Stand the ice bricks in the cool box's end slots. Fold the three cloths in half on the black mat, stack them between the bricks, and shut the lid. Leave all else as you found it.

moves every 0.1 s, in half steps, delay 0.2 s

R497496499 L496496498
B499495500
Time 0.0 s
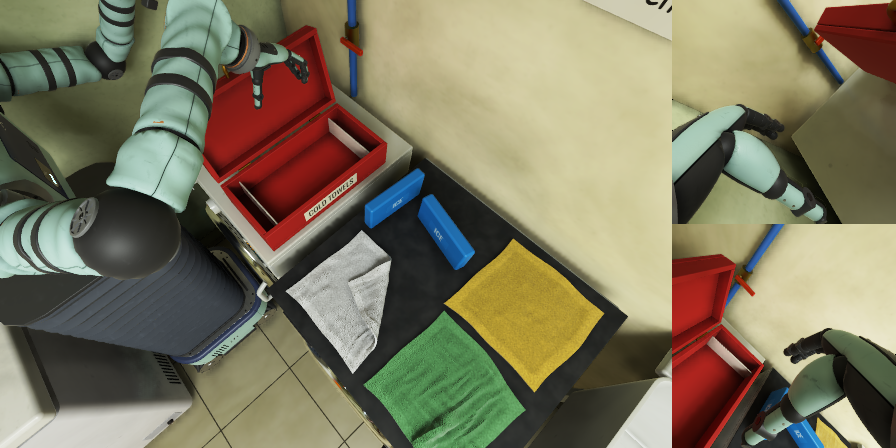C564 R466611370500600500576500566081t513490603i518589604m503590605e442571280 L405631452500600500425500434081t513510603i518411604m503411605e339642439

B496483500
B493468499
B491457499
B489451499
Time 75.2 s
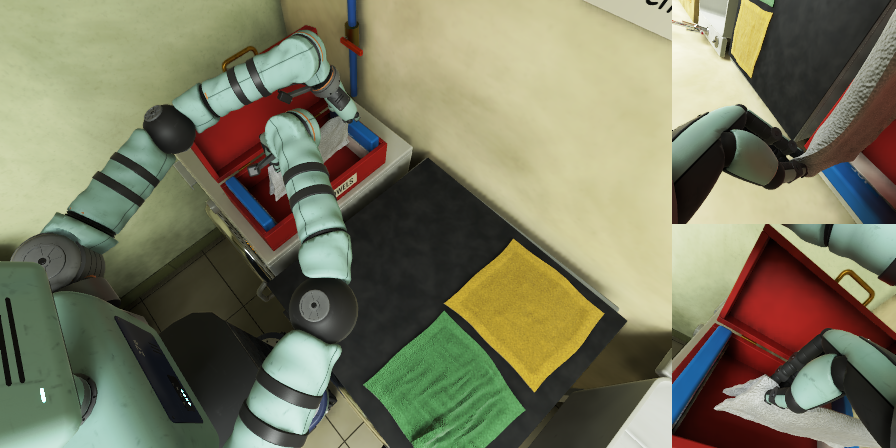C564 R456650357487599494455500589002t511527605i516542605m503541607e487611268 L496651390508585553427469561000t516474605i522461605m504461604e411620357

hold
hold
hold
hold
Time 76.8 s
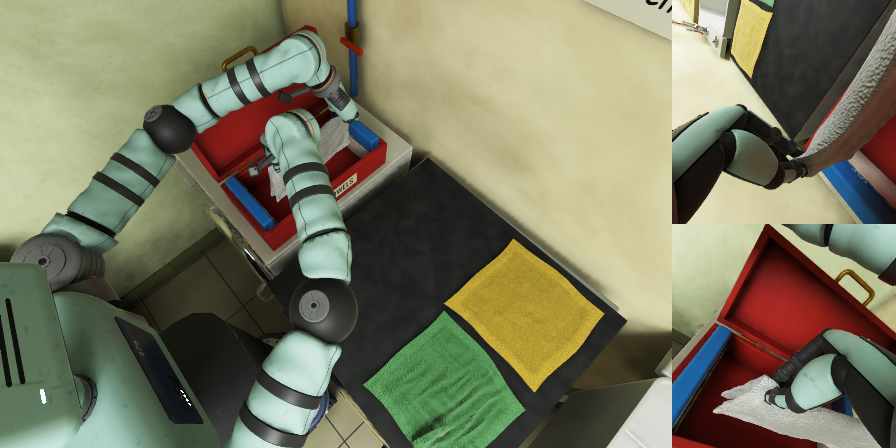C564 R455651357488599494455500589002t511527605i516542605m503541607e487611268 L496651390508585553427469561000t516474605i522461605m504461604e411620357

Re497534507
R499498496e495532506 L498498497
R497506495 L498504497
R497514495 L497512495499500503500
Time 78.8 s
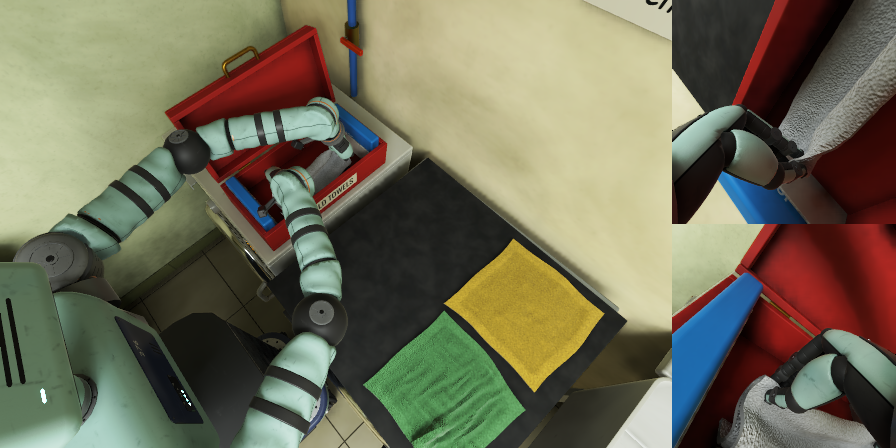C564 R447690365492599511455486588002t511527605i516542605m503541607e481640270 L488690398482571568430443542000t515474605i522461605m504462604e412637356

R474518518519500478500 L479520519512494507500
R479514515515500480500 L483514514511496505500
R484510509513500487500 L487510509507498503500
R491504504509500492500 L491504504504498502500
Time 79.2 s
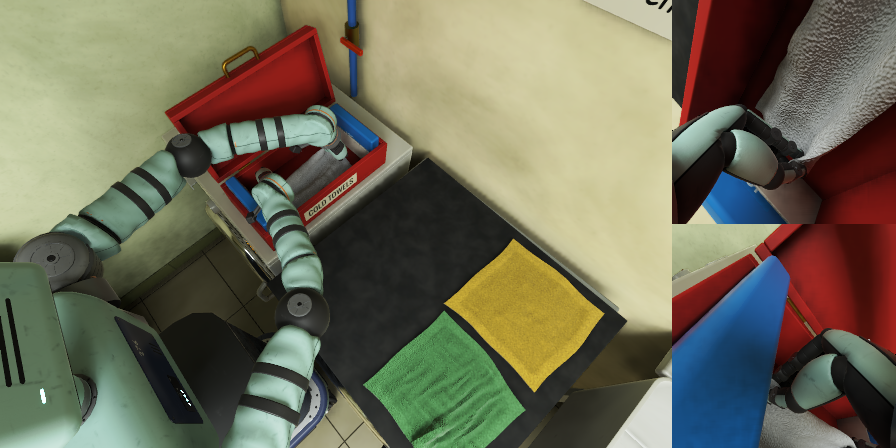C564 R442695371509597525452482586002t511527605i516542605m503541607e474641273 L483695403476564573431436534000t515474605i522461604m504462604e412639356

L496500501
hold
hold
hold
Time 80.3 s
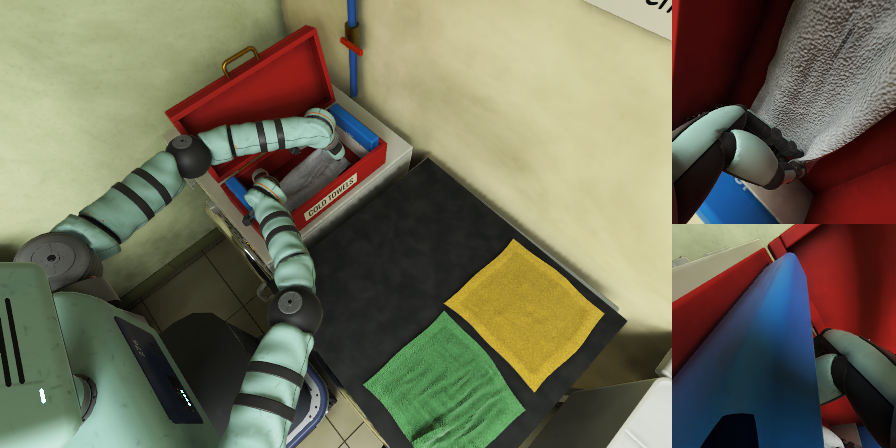C564 R441696372512595528451481585002t511527605i516542605m503541607e473641273 L482696404475563574432435533000t515474605i521461604m504462604e412639356

hold
R499496496t503514496i500492497m501495497 Lt499486496i496505498m499499500
Rt502503498i502505500m500507498 L499496496t498496498i497494500m499489501
Rt502493499i502515500m500516498 Lt498506499i498483501m499480502
Rt502490500i501518500m500517499 Lt499509500i499483500m500484501
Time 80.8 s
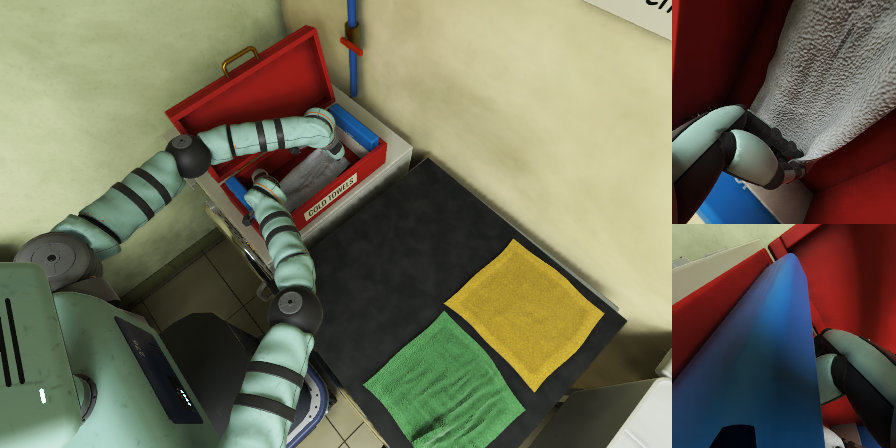C564 R441696372512595528451481585003t511528605i517543606m503543607e472641273 L482696404475563574432435533001t513473605i520459605m503459604e412639356

Rt501489500i500516499m500514499 Lt500511500i498482499m500487500
Rt500494501i500507500m500507500 Lt500506500i498491500
Rt500498500m500502500 Lt500502500i499496500
hold
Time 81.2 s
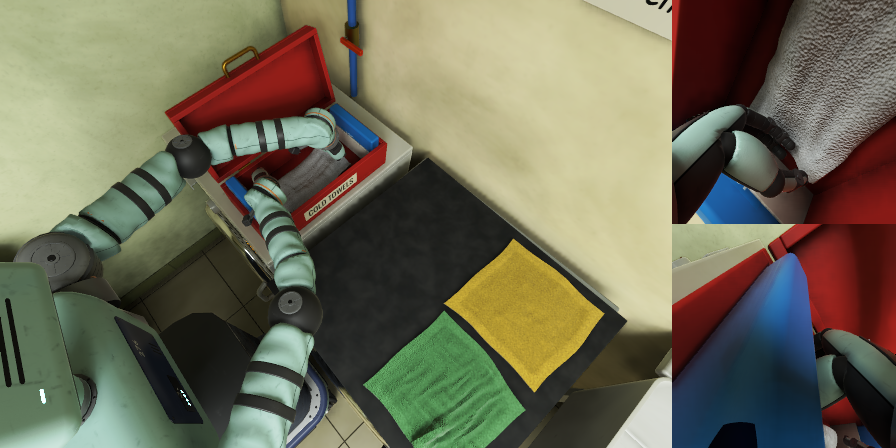C564 R441696372512595528451481585031t513518604i518561605m503561605e472641273 L482696404475563574432435533030t512482604i518440605m503441605e412639356

R501494494499500503500 L499494496
R503490493499500506500 L499490496499500498500
R504484492498500511500e509490499 L501484494497502499500
R504478492495500518500e512484499 L502478492496502498500
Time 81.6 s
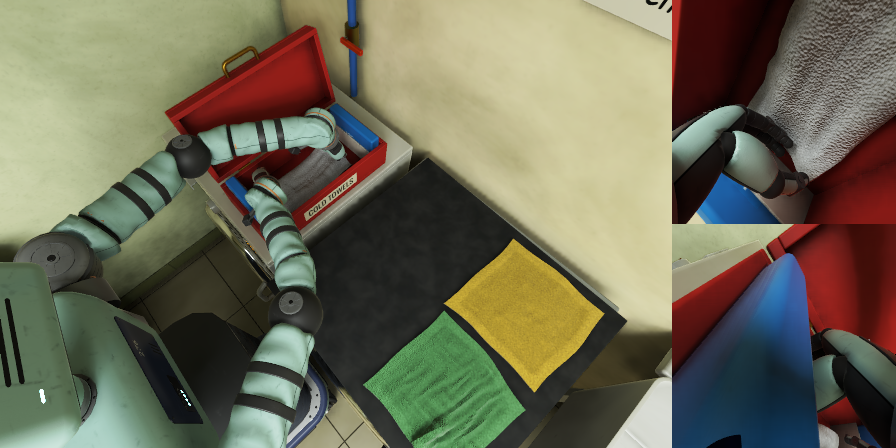C564 R442696372510596528452481585031t513518604i518561606m503561605e473641273 L482696404475563573431435533031t512482604i518439605m503439605e411639356

R509466489492500520500e518482498 L504466488492504496500e499482503
R513456484488500521500e522480497 L507454485489506495500e501476504
R517442479484500516500e523464499 L514440481485506493500
R519436475481498511500e519452499 L516434477482508491500
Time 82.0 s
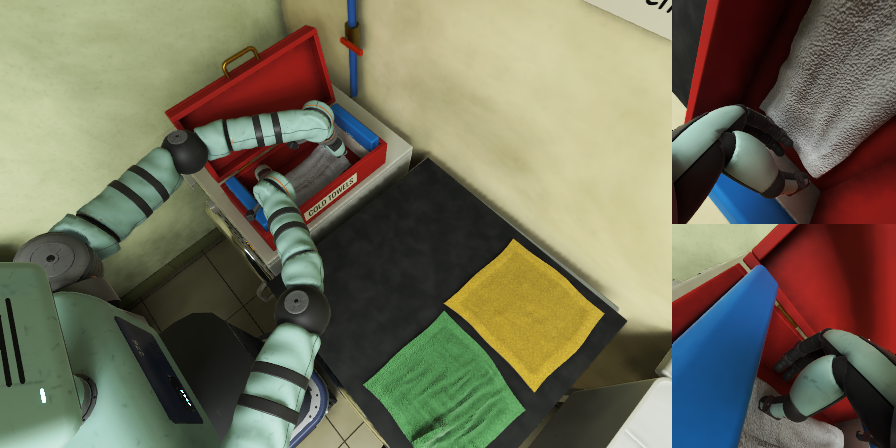C564 R443689370497598522455479587030t513518604i518561606m503561605e477636272 L483689402479568570431439539031t512482604i518439605m503439605e410635357

R523432470477498509500 L521430471479510488500
R527434465475500505500 L524434464479512483500
R530446462478500503500 L526444463480510485500
R530458465482498505500 L525458466483508485500
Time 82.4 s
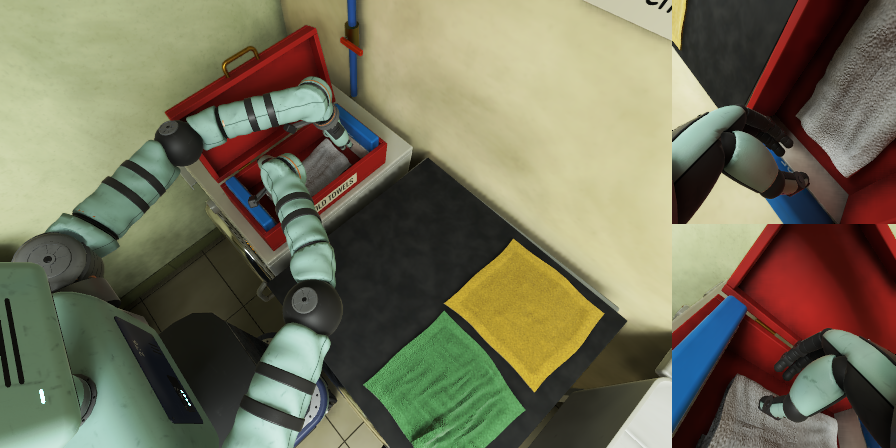C564 R448676364490599505455491589030t513518604i518561606m503561605e483626271 L489676396491579560429452552031t512482604i518439605m503439605e410630358

R526472470486498505500 L521470471488506489500
R517482479491500501500 L514480481491506494500
R508488487496500501500 L507488488495504496500
hold
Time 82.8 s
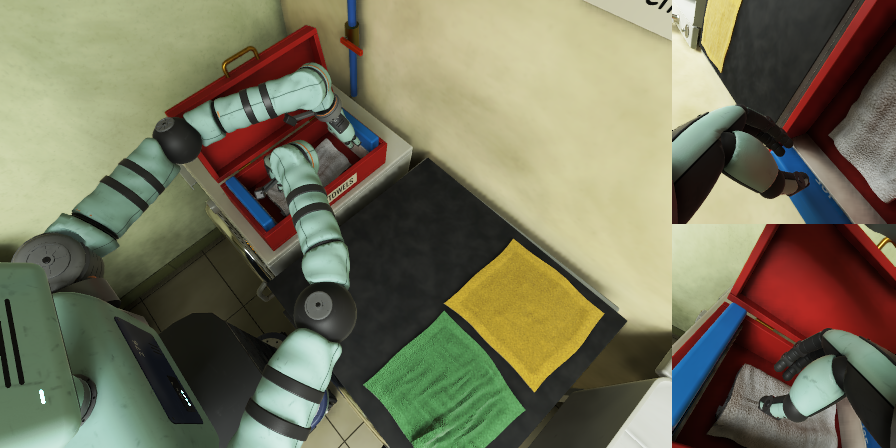C564 R453670358488599495455499589030t513518604i518561606m503561605e487622269 L494670391501585552429464560031t512482604i518439605m503439605e411628357

hold
hold
hold
B500499500
B500491500
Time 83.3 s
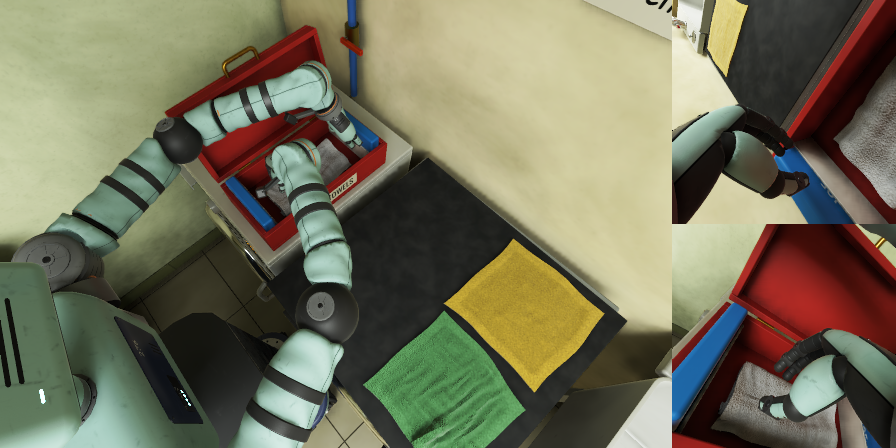C564 R454669358488599494454500589030t513518604i518561606m503561605e487622269 L494669390502586551429465561031t512482604i518439605m503439605e411628357

B500477500
B500463500
B500452499
B501445499
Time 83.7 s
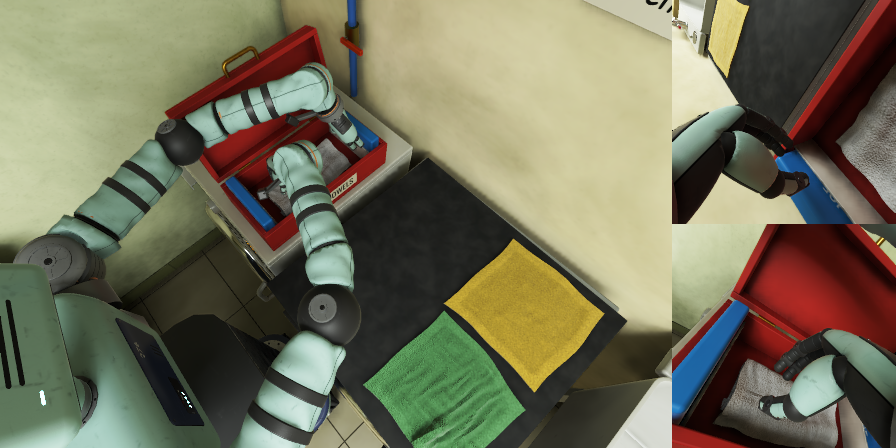C564 R457670354488599493454501589030t513518604i518561606m503561605e494622262 L497670387502586551429466561031t512482604i518439605m503439605e417628350

B501441499
B500441499
B500445499
B500452500
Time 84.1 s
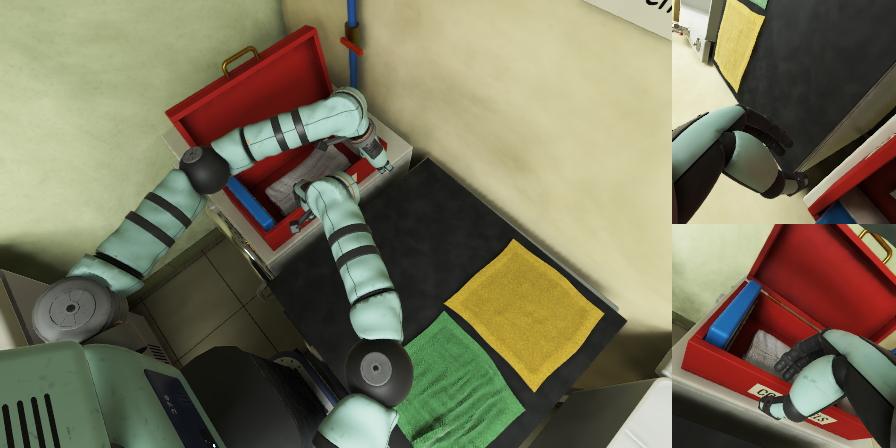C564 R475669334487599494455499589030t513518604i518561606m503561605e510622243 L516669366502586551429465561031t512482604i518439605m503439605e434628331

B500462500
B500475499
B500489499
hold
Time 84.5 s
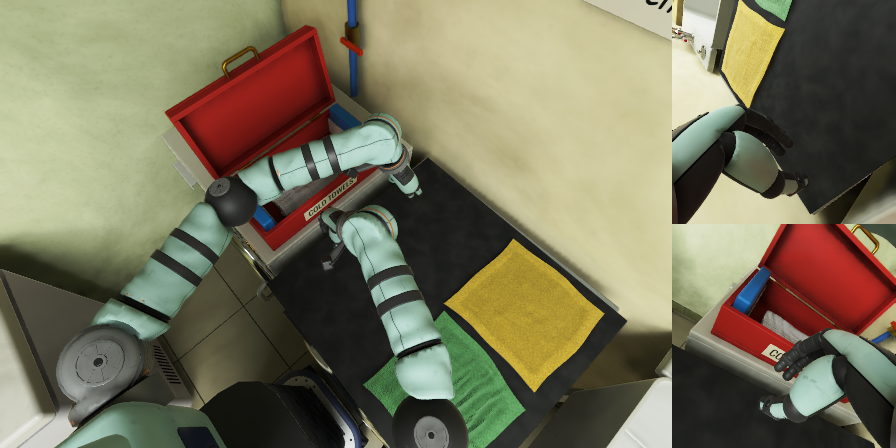C564 R488669318487599495455499589030t513518604i518561606m503561605e521622230 L529669351502586552429464561031t512482604i518439605m503439605e445628319

hold
hold
hold
hold
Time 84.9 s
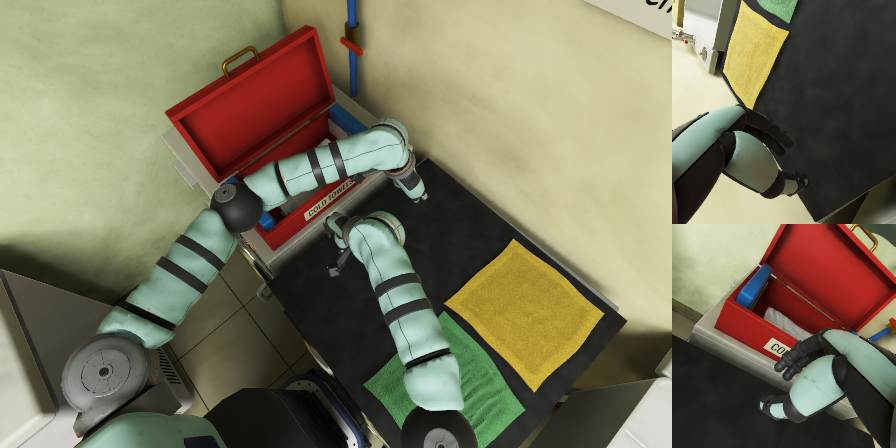C564 R488670319488599494455500589030t513518604i518561606m503561605e521622230 L528670351502586551429465561031t512482604i518439605m503439605e446628318

hold
hold
hold
hold
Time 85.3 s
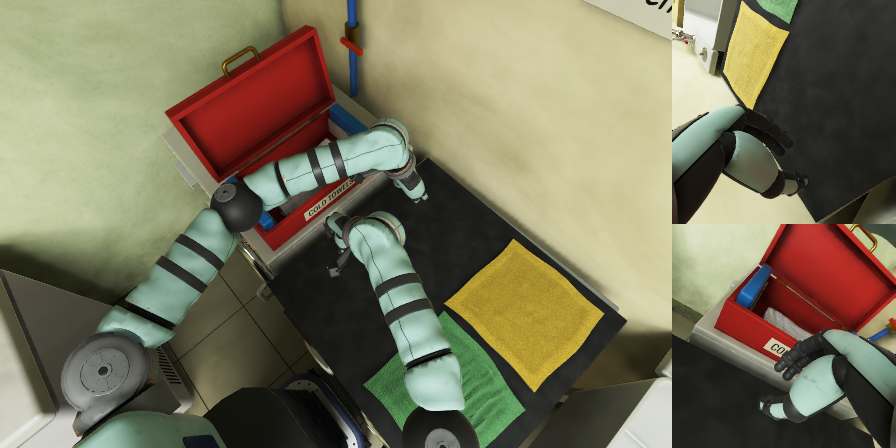C564 R489669318487599494455499589030t513518604i518561606m503561605e522622230 L529669350502586551429465561031t512482604i518439605m503439605e446628318

R503498486t500498500i500502500m500502500 L503498486498500501500t500502500i500498500m500498500
R508498470502498499500t500496500i500504500m500504500 L507498471496500501500t500504500i500496500m500496500
R512500450502496499500 L512498453491502501500
R515502434501494497500 L517500440486502500500
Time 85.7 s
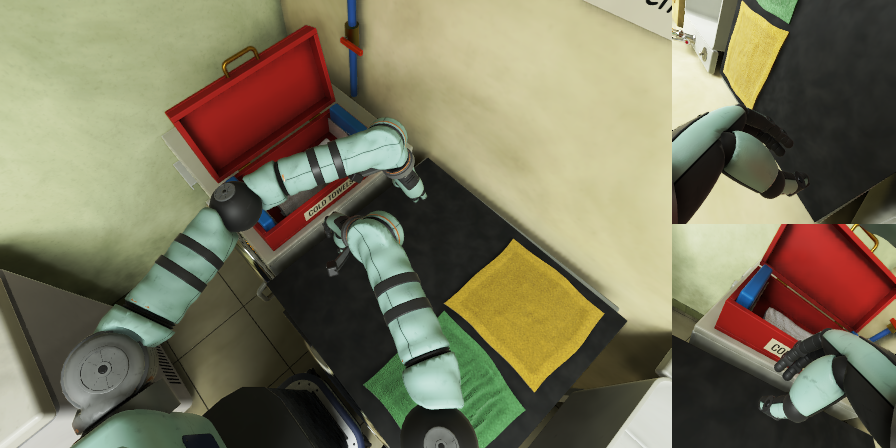C564 R489670317488599494455500589032t513517604i518562606m503562605e525621228 L529670349502586550429465562032t512483604i518438605m503438605e446629318

R521506420502492496500 L520504426483502500500
R521506410502490496500 L521504418481502501500
R523506407502490496500e562484435 L523504414479504502500
R525506405502492496500 L525506413479504502500
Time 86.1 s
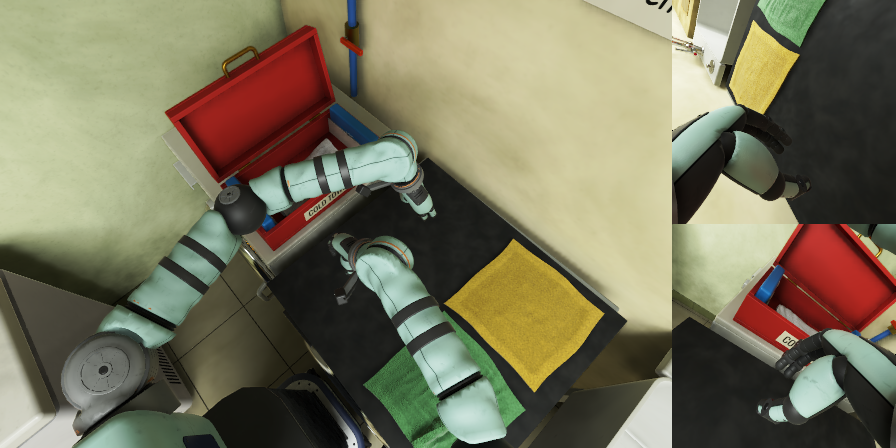C564 R493671303491599496450499587038t513514604i518565606m503565605e540618216 L533671335502591541430472566038t512486604i518435605m503435605e448630317

R524506404499492496500 L525506413479504502500
R524508404499490496500 L524506411479502502500
R523508407501490497500 L525506413479502502500
R523506407502490496500 L523506414481504501500
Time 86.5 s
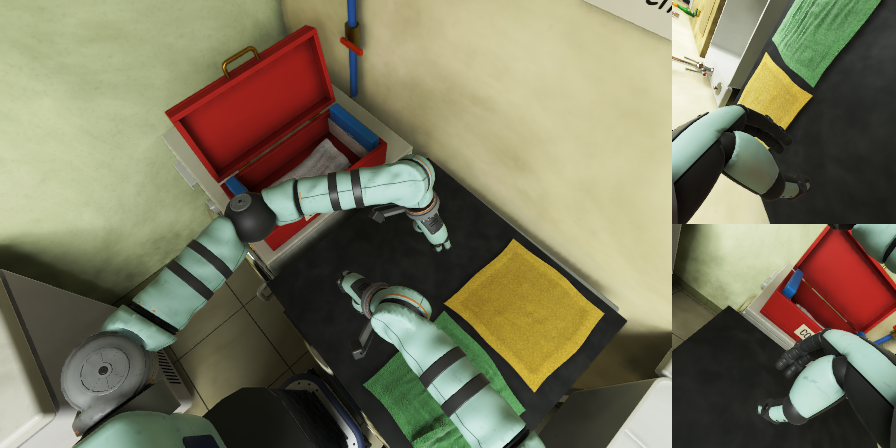C564 R498673282494600498445499584038t513514604i518565606m503565605e551615201 L539673316501597526433482571038t512486604i518435605m503435605e453633313

R523508407501490494500 L523504414480504499500
R523508409501490494500 L523504417478502500500
R521506418499492496500 L520506426481502501500e529508475
R516504431501494497500 L516504435486502500500
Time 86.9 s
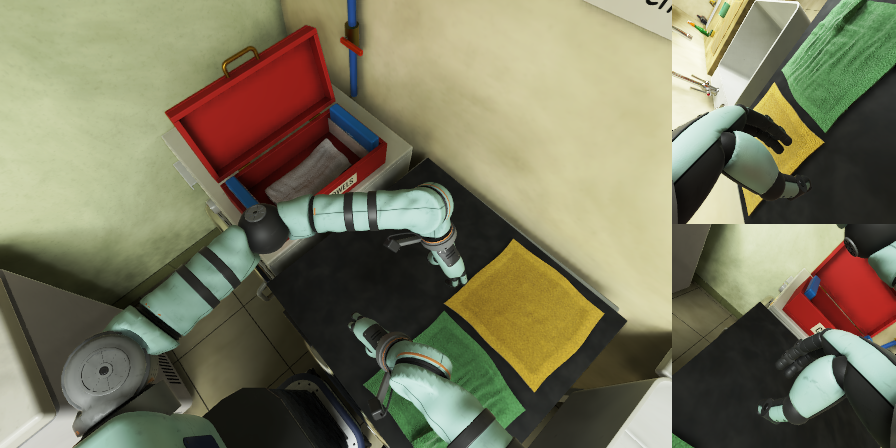C564 R503675262498600500439499579038t513514604i518565606m503565605e559615183 L545675297501599511434492575038t512486604i518435605m503435605e459636308

R509502450499494498500 L512502453488502501500
R506500469499496498500 L505500472
R501500484 L499500488497500499500
L498498497
